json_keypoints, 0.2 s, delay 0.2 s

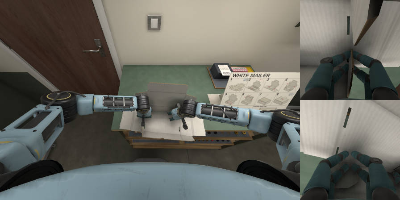R 411 -156 878, 27 10 -96, -29 96 2, 4, tips 19 -10 131, 19 10 131, -19 11 131, -19 -10 131. L 425 33 871, 21 -1 -98, 5 100 0, 0, tips 19 9 129, 19 -4 129, -19 -8 130, -19 5 129. Base. Head 0 58. Camera 119 0 1539, 53 0 -85, 0 -100 0
{"right": {"points": [378.9, -167.8, 993.0, 414.7, -167.4, 877.8, 407.6, -144.1, 878.3], "thumb": [18.6, -10.2, 131.2], "index": [18.6, 10.4, 130.9], "middle": [-18.6, 11.4, 131.1], "ring": [-18.6, -10.2, 131.2]}, "left": {"points": [399.8, 34.2, 988.1, 425.1, 43.1, 870.8, 424.1, 23.2, 870.7], "thumb": [18.6, 8.9, 129.5], "index": [18.6, -4.0, 129.3], "middle": [-18.6, -8.0, 129.5], "ring": [-18.6, 4.6, 129.0]}, "base": [0.0, 0.0, 0.000], "head": [0.001, 1.013]}

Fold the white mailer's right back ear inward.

{"right": {"points": [373.0, -255.1, 1002.7, 403.4, -221.6, 890.9, 392.3, -200.4, 896.9], "thumb": [18.6, -10.4, 131.3], "index": [18.6, 10.9, 131.0], "middle": [-18.6, 11.1, 131.2], "ring": [-18.6, -10.6, 131.3]}, "left": {"points": [400.7, 34.2, 981.2, 424.6, 43.3, 863.6, 423.5, 23.3, 863.5], "thumb": [18.6, -8.5, 120.1], "index": [18.6, 21.1, 112.2], "middle": [-18.6, 19.3, 112.2], "ring": [-18.6, -20.8, 112.9]}, "base": [0.2, -0.1, 0.000], "head": [0.002, 1.013]}
